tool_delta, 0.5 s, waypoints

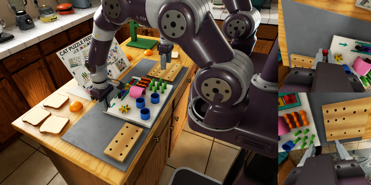R 118 506 861, 0 100 0, 45 0 89, 67. L -182 546 579, -2 100 0, 44 1 90, 17. Base. Camera 640, -4 63 77, 100 6 0

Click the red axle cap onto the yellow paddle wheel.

R500500500500500500500 L451569503499499500483 B500500500
